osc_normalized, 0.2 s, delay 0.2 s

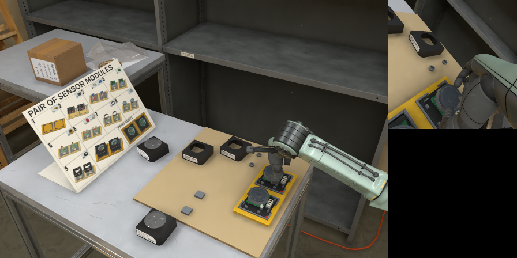R 498 -184 52, 0 -2 -100, 17 -98 2, 30, tips 21 22 131, 21 90 133, 8 52 83, -14 50 74. Base. Camera 416 696 829, 30 -76 -58, -94 -34 -3

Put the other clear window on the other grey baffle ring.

[0.000, 0.000, 0.011, 0.000, 0.000, 0.000, 0.48, -0.003, -0.013, 0.010, -0.003, 0.016, 0.012, 0.000, 0.000, 0.000, 0.000, 0.000, 0.000, 0.000, 0.000, 0.000]
